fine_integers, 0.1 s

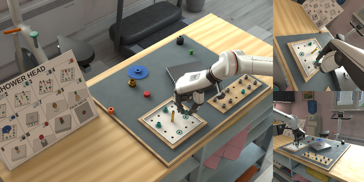R 514 110 918, -1 -1 -100, 86 51 -1, 1, tips 22 51 176, 23 81 178, 9 64 89, -15 61 79, -31 60 72. Base. Camera -118 938 2008, 54 -48 -69, -67 -74 0
51358,11048,91767,15564,27274,-210,58,2169,5054,17631,2261,8077,17811,920,6407,8901,-1465,6103,7922,-3125,5965,7221,0,0,0

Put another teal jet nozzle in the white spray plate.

51437,11081,90896,15556,27258,-195,0,2224,6018,17347,2355,7137,17514,912,6398,8873,-1501,6155,7877,-3017,5875,7223,1,1,0
